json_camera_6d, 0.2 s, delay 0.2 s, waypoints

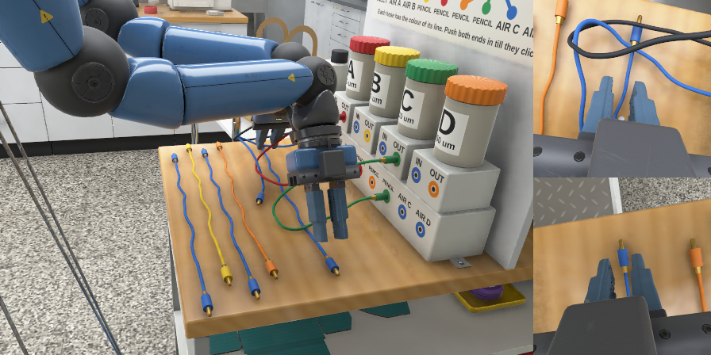R 93 80 649, 12 99 -6, -96 10 -28, 21. L 1 -78 947, -18 51 84, 96 -9 26, 21. Base. Camera 415, 5 -89 -46
{"right": {"position": [0.093, 0.080, 0.649], "rotation": [0.273, -0.090, -0.958, -0.955, 0.095, -0.281], "gripper": 0.021}, "left": {"position": [0.001, -0.078, 0.947], "rotation": [-0.206, -0.854, 0.477, 0.962, -0.086, 0.260], "gripper": 0.021}, "base": [0.000, 0.000, 0.000]}

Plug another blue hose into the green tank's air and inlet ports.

{"right": {"position": [0.094, 0.090, 0.651], "rotation": [0.275, -0.090, -0.957, -0.955, 0.095, -0.283], "gripper": 0.021}, "left": {"position": [0.001, -0.078, 0.947], "rotation": [-0.204, -0.854, 0.478, 0.962, -0.085, 0.259], "gripper": 0.021}, "base": [0.000, 0.000, 0.000]}
